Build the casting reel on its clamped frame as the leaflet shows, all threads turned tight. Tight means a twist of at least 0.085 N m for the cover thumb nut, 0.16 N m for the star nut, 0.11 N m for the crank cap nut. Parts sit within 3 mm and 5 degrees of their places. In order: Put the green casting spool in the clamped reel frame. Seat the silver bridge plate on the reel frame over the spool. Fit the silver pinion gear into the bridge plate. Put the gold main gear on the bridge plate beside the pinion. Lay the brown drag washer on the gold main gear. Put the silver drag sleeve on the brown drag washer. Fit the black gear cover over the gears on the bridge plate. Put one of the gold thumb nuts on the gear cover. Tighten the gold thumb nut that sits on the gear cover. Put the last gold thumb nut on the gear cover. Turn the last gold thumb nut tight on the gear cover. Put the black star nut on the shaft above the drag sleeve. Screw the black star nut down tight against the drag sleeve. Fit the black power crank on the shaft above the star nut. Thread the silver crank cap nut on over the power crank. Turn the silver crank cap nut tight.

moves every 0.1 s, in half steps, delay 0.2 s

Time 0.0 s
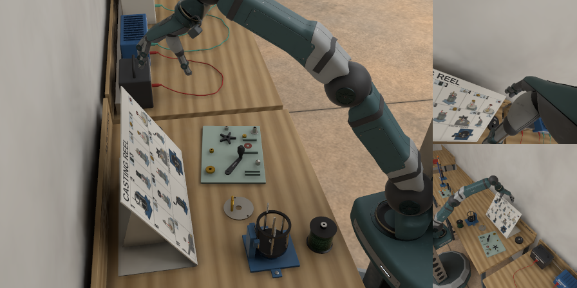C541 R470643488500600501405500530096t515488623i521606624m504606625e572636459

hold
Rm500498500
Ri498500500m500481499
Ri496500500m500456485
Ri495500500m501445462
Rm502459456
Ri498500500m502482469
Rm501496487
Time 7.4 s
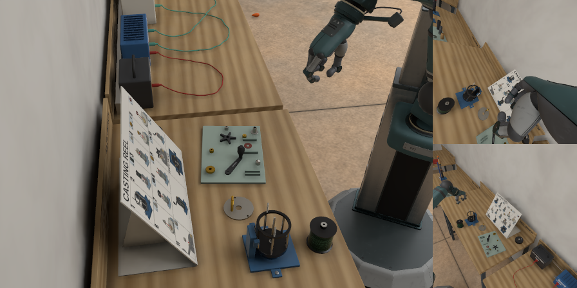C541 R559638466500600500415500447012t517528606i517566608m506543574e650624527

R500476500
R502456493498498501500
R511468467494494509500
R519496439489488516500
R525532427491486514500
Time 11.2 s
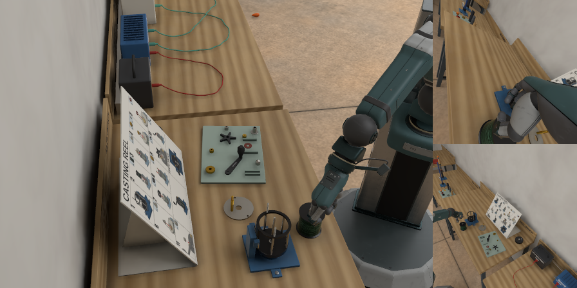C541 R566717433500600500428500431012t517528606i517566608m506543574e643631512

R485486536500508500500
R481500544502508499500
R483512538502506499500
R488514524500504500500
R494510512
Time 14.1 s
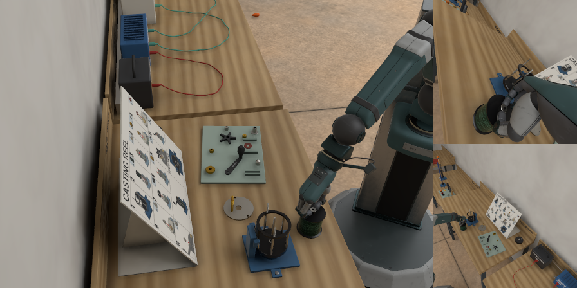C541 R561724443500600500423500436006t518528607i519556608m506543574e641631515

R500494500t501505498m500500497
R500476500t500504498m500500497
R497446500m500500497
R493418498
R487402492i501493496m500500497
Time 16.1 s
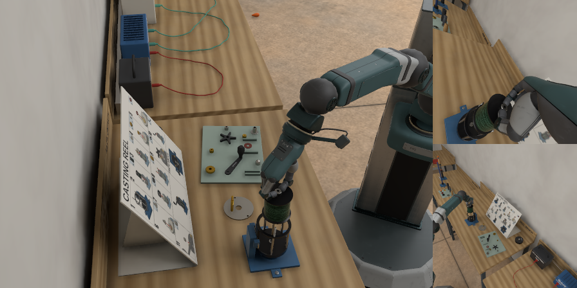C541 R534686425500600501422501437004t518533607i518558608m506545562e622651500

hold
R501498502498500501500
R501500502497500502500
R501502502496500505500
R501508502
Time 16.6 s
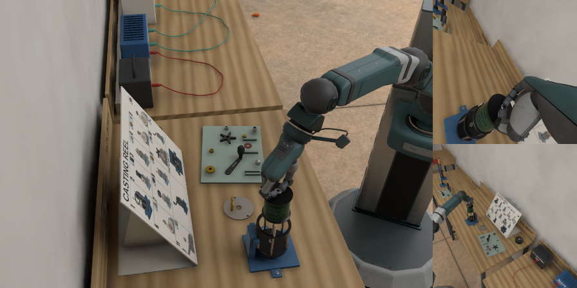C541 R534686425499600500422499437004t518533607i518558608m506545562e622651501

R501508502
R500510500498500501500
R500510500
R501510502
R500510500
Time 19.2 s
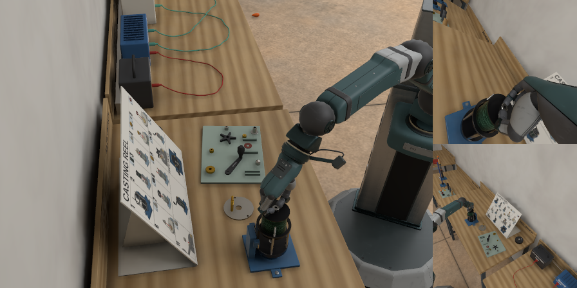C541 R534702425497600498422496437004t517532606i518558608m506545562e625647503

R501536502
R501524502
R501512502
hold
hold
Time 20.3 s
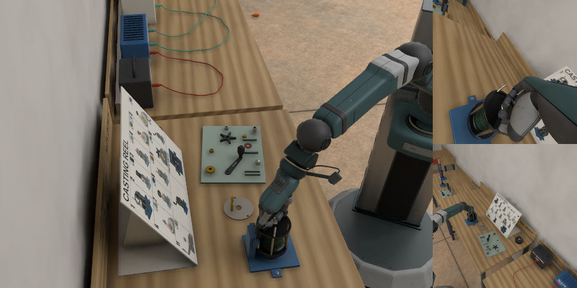C541 R534713425497600498422496437004t517532607i518559608m506545562e624648502

Rt500495500i499508499m500499506
Rt500499500i499504500
Ri500501500m500500506
R500490500m500500506
R500470500m500500505
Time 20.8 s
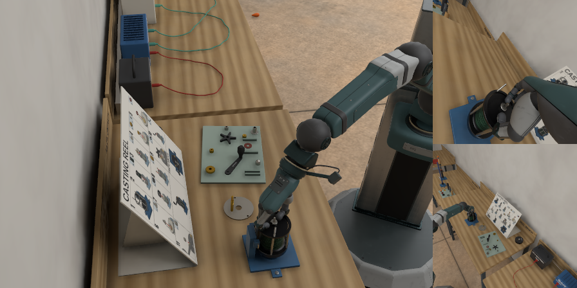C541 R534713425497600498422496437014t517526607i517567607m506543567e624648502

R500454500t501500500
R500446500
R500456500
hold
R500496500
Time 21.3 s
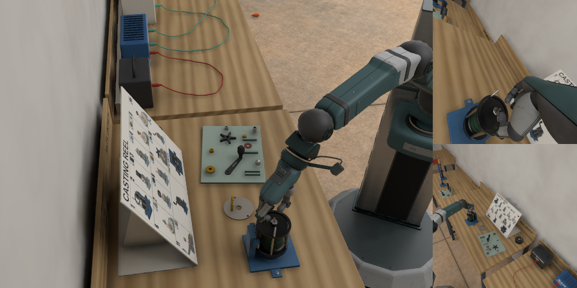C541 R534704425497600498422496437014t517527607i517567608m506543574e625647503

hold
hold
Rt500499501i500501502
Rt500494509i498508511
Rt500481516i497523517
Rt499470515i498531513
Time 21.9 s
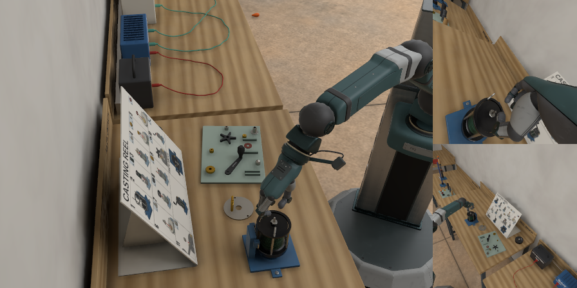C541 R534701425497600498422496437015t518526608i517568609m506543574e625647503

Rt501471508i500524505
Rt499479501
Rt498490499i501506499
hold
hold
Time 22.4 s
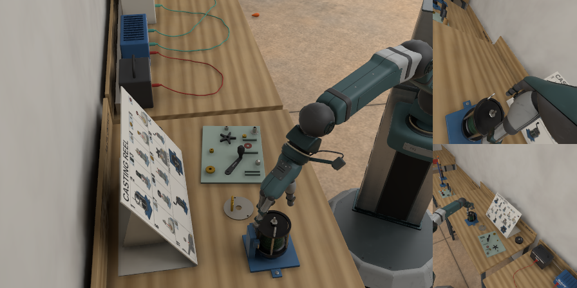C541 R534702425497600498422496437070t516489623i515604624m506543574e625647503

R500476500t499507501i500496501
R498454504498502501500t500516501i500487501
R488446521491510504500t500515501i500488501
R475454541483516508500t500511500i500491499
R468470554479522508500t500512500i500492499
R464488562479526505500t500513500i500490500
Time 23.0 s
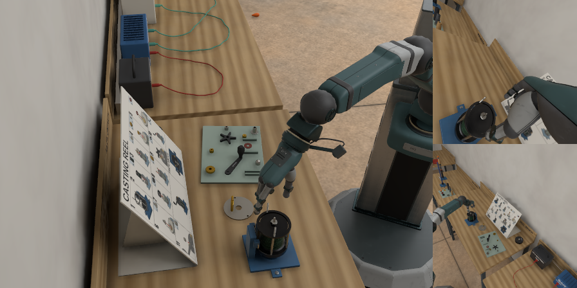C541 R532693428495600493419492441049t516503625i515591626m506543574e626645504

R459504565481528501500t500512500i500488500
R454514569483528498500t500510500i500488500
R452524570487528490500t500509500i500488500
R454534569491528484500t500508500i500488500
R455550563495526479500t500508500i500495500
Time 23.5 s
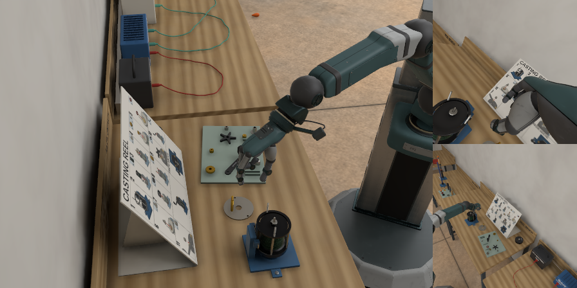C541 R521692444489597478408482466024t515520625i515575625m506543574e628638514

R459562555497524480500t500504500i500495500
R469574543499518481500t500500499i500498500
R480578530500512487500t500504499i500493499
R489564516501506494500t499500500i500499500
R496546508t500504499i500496499
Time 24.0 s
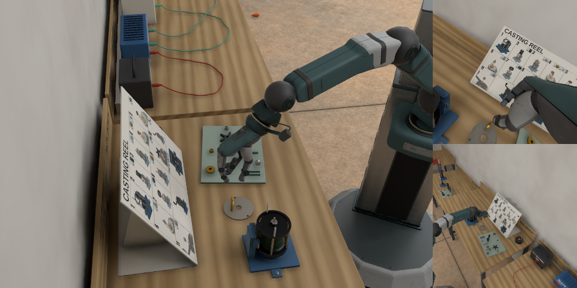C541 R512708458502597475401498487012t515527624i516565626m506543574e619644516

R500524503t500501500i500501500
R501508502500500500500
hold
hold
hold
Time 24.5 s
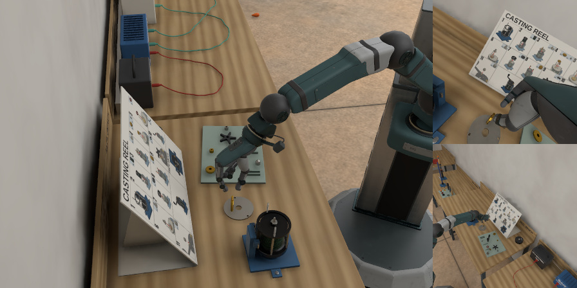C541 R511717459503597475401500488009t515530624i516563625m506543574e616647515

R500502500494506499500
R501504502488514501500
R503506500481520501500
R506506501477522502500
R504508502475524503500
R504508502472524503500
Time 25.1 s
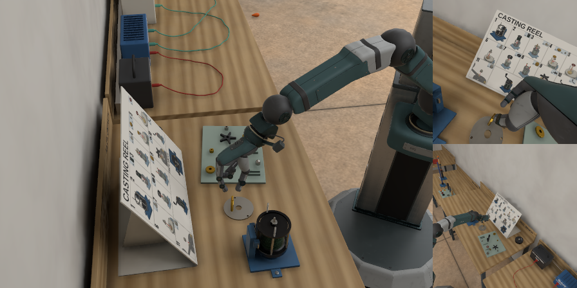C541 R511717459500594467400499498009t515530624i516563625m506543574e618646516

R504510502472524503500
R504508499474520502500
R503506500480516500500
R503506500486512501500
R501504502493506500500
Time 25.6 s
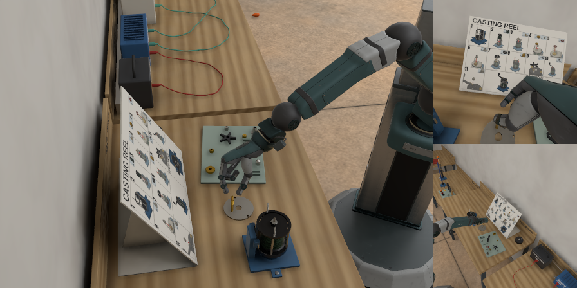C541 R512719459488583446402498519009t515530624i516563625m506543574e621642518

hold
R499510498
R499520498
R500526500
R501526502
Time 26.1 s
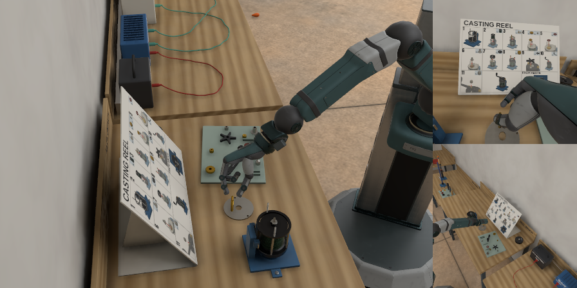C541 R512720459485580441403500525009t515530624i516563625m506543574e621642518

R500526500
R500524500
R500514500
hold
R500500500
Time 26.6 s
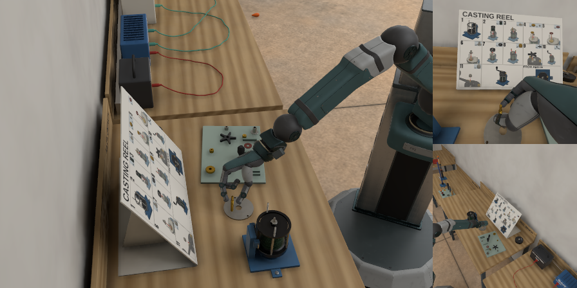C541 R512727458485580441403500525009t515530624i516563625m506543574e619644517

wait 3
Rt500504500i500496500
hold
Ri500496500
Rt500503500i500496500
Rt500503500i501496500
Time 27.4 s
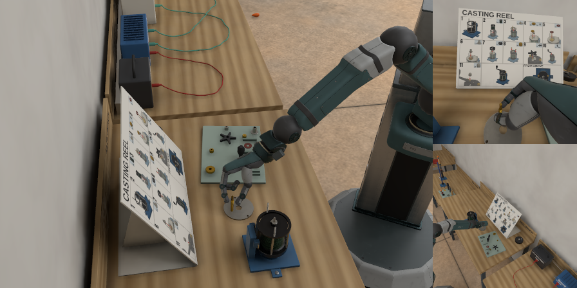C541 R512728458485580441403500525005t515532624i516561625m506543574e619645517

Rt500503500i501496500
Rt500503500i501495500
Rt500504500i499500500
Rt500502499i500497499
Rt500506498i501494497m500500498
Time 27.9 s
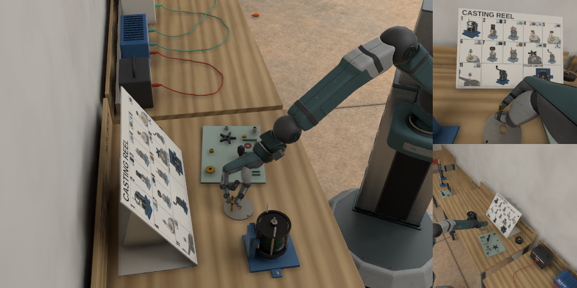C541 R512728459485580441403500525000t516536624i517556626m506543574e619645517

Rt501507497i502490496m500500497
Ri501492497m500500497
Rt500508498m500500497
Ri501492498m500500497
Rm500500497
Rm500500497
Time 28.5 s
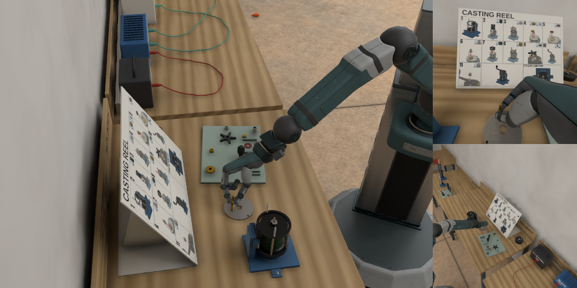C541 R512728458485580441403500525000t515537624i516555625m506544570e619645517

hold
Rt501511496i502489496m500500497
R500498500t501512496i502488495m500500497
R500496500504498499500t501513495i502487495m500500497
R499496498510492497500m500501498
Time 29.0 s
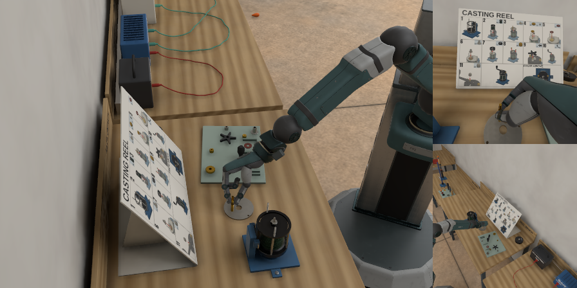C541 R512728458485580441403500525000t515537624i516554625m506544566e619645517

R499496496518486497500
R498496494523482498500
R498496494525478497500
R500496493528476497500
R500496493526474498500
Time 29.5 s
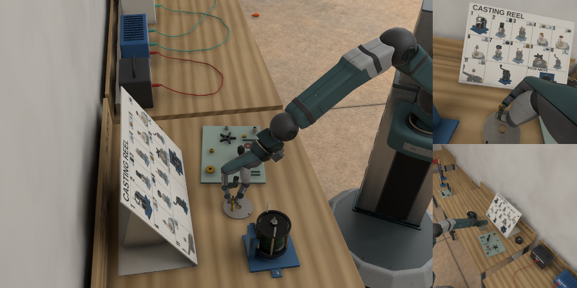C541 R512727458492587451401500515000t514537624i516554625m507545563e618646516

R500496493526472501500
R501498492526472501500
R501500492524472502500
R502500493522470503500t503513496
R504500492522470506500
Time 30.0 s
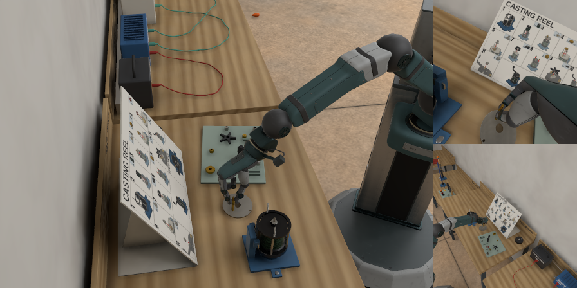C541 R512727457502596473400500490000t514537624i516554625m507545563e615649514

R504500492522470506500
R504498492520470507500
R504500495520470507500t501509497i501491497m500500499
R504500495519470509500t501505498i501495498
R505500494517470510500m500500501
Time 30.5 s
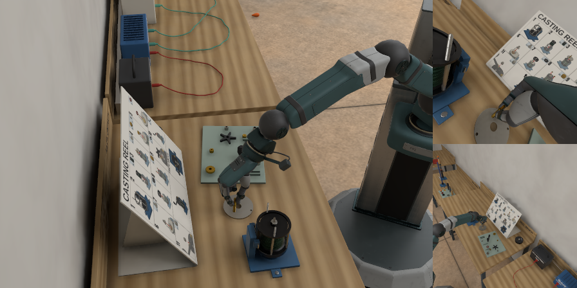C541 R513727456502600494407500463000t516538624i516554625m507545563e614652512

R506500495518470511500i501494498
R506500495517470512500m500500502
R506500495518470514500
R508500497516470515500
R508500497516472515500
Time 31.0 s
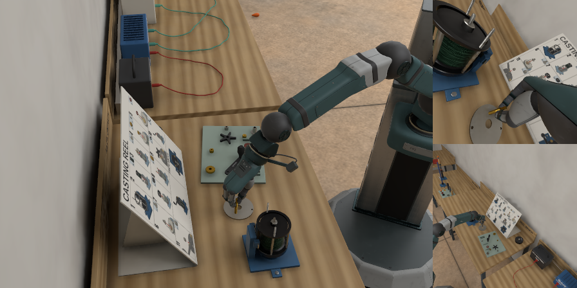C541 R514727455491599511421500438000t516537624i516555625m507545564e615652511

R508500497515472516500
R509502498514472519500
R509500498515472521500
R509500498514474522500
R509502498512476523500t499503500
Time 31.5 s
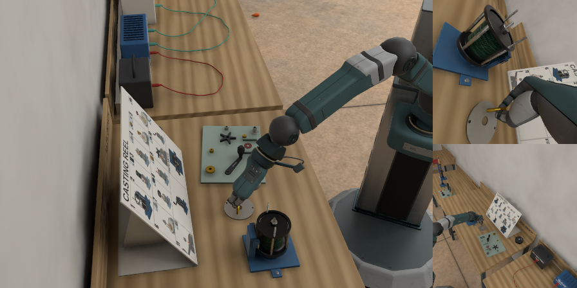C541 R515727455474594520439500421000t516537624i516554625m507545565e618649511

R507502500512478523500
R507504500510482520500t499500501i500500501m500499510
R506502501508486517500t500502501
R504502502504492509500t500503501
R503502500502496503500t500501500
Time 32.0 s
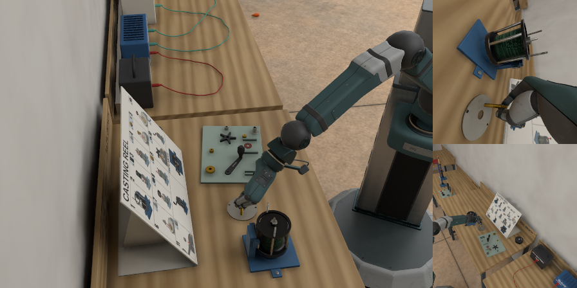C541 R516727455448583522461499408000t515540624i517552625m507544567e621645511

Rt500506498i501492498m500500499
R500500500t501511496i502487496m500500497
Rt501511496
R500500500t501504498i501496498m500500499
Rt500493499i499509500m500500502
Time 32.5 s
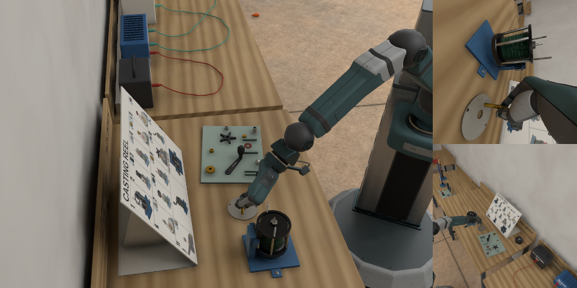C541 R517727455443580522464500407000t515541624i517551626m507544573e622644512

Rt500488500i498516501
Ri498513500
hold
hold
hold
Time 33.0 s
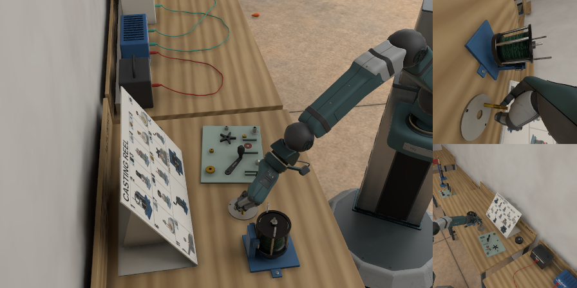C541 R517727455444580522464500407007t515531624i515563626m507544574e622644512

hold
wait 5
R506500498
R513502498500498500500
R518502497
R516500495500498500500
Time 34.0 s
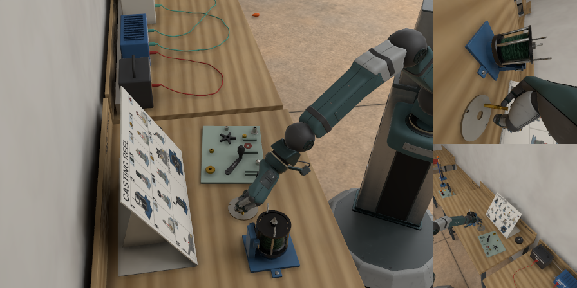C541 R518728455444580521465500406010t515529624i515565625m507544574e622644512

hold
hold
R500502500
hold
Rt500501500
R500498500498506494500t501505499i501497499m500500499
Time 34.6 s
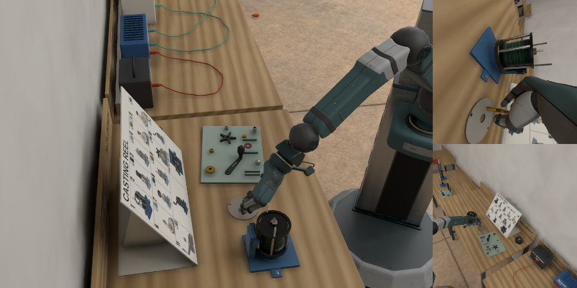C541 R520728454443580521466500406010t515529624i515565625m507544574e624642512

R497498500495512486500t500501500i500501500m500499500
R496498501491516482500t500503499i500498499
R494498499489520478500t501507498i501494498m500500497
R494496499488524477500t501511497i502489497m500500497
R496496501488526477500m500500497
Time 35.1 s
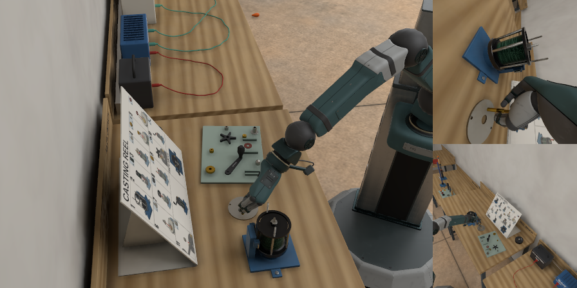C541 R520728454454586522457500410006t515532624i515563624m507543574e623644511

R496498501486526478500m500500497
R496498501486528481500t499490503i498509503m499500502
R494498502484528482500t499488503i498511503m500499503
R495498504484528482500t499488503i498511503
R497498502485530484500t500497500i499503500m500500502
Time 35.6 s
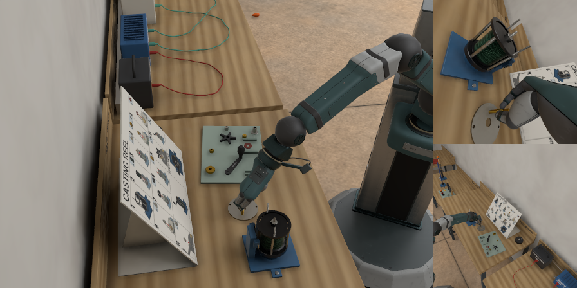C541 R520728454476595519438500421000t516537623i517558624m507544570e620647511

R497498502484530485500i500499500
R497500502483530488500t500503499
R497500502482530489500i500498500
R498500504482530489500t500501500
R496500505482530489500
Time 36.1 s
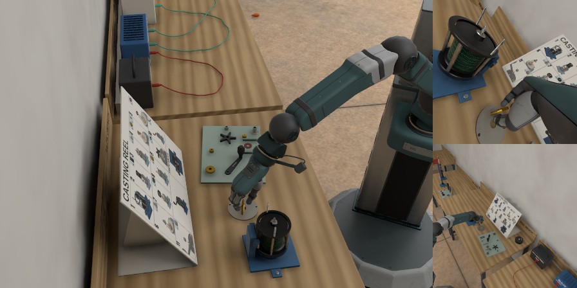C541 R519727454496600506417500444010t515529624i515566626m506543574e618649511

R496500505481530491500
R499500506480530493500
R501500504480530493500
R499500506478528494500
R499500506478528497500
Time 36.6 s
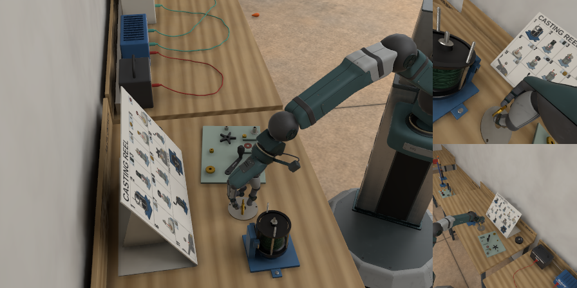C541 R519728455504599487405500470009t515530624i515565626m506543574e618648512

R501500504478528497500
R501502504476528498500
R501502504474528499500
R502500506474526499500
R502502506476524501500
